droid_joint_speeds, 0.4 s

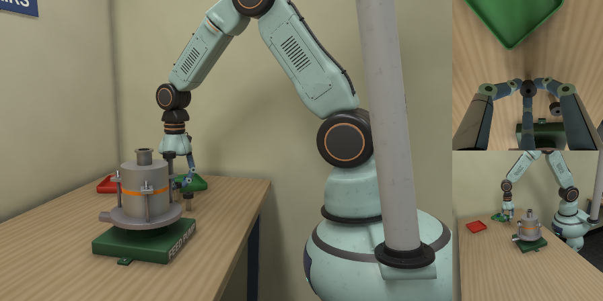R joints 14 18 110 4 42 -164, 419 -107 54, 0 0 -100, -85 53 0, 22, tips 0 -18 147, 17 10 146, -17 10 146. Torso joints 165. Base. Camera 26 799 356, 25 -95 -20, -97 -26 0

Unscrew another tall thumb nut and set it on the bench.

[0.00, 0.04, 0.00, 0.00, -0.04, 0.00, 0.95, 0.003, -0.008, 0.008, 0.006, 0.005, 0.005, -0.006, 0.004, 0.005, 0.000, 0.000, 0.000, 0.000]
